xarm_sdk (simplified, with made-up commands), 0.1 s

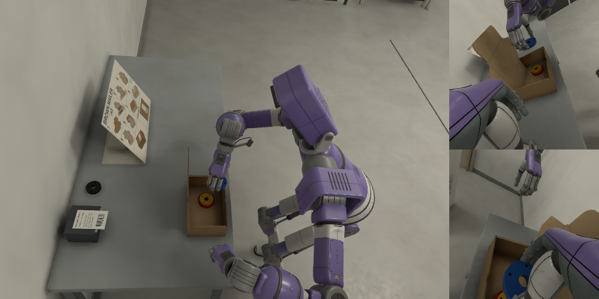R 406 19 959, 0 -1 -100, 38 92 -1, 59, tips 15 6 125, 21 79 125, 4 81 125, -13 76 121. L 401 349 964, 0 0 -100, -39 92 0, 41, tips 15 -19 124, 21 -75 125, 4 -75 125, -12 -76 121. Base. Camera 537 754 2054, -11 -63 -77, -99 4 11
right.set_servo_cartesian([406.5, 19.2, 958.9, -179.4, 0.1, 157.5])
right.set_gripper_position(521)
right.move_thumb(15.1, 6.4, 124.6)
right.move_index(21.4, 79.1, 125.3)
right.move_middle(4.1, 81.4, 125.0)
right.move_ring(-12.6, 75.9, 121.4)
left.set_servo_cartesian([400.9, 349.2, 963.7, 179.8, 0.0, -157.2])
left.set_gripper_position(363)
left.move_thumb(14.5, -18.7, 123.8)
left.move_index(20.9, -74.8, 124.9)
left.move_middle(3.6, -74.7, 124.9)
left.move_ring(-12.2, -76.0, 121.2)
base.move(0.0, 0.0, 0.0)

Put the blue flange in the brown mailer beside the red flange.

right.set_servo_cartesian([423.9, 63.9, 938.1, -179.9, 0.1, 150.9])
right.set_gripper_position(389)
right.move_thumb(17.1, 49.4, 115.6)
right.move_index(20.3, 54.6, 119.7)
right.move_middle(4.5, 65.7, 121.1)
right.move_ring(-11.6, 71.1, 120.6)
left.set_servo_cartesian([400.8, 349.2, 963.8, 179.9, 0.0, -157.2])
left.set_gripper_position(362)
left.move_thumb(14.6, -19.2, 123.9)
left.move_index(20.9, -74.3, 124.8)
left.move_middle(3.6, -74.3, 124.8)
left.move_ring(-12.2, -75.2, 121.2)
base.move(-0.2, 0.1, 0.0)
